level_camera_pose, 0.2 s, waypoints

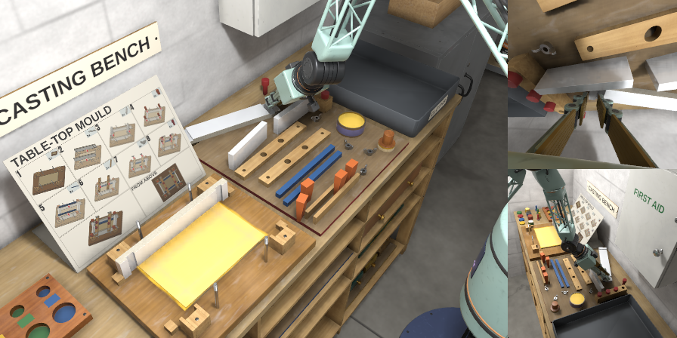R 64 935 1267, -31 74 60, -89 0 -46, 25. Camera 996, 0 70 72, 100 0 0
R516734567469574560411500454025

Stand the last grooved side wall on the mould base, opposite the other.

R515730564469574560411501454025
